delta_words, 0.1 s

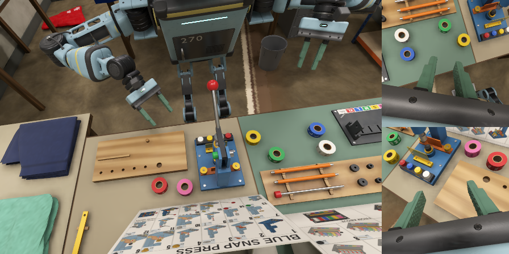R -159 576 415, 55 65 -53, -70 0 -72, 69. L 312 452 488, -19 85 -49, -93 0 37, 28. Base. Camera 734, -8 84 53, 100 9 0

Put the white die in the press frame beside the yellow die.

done
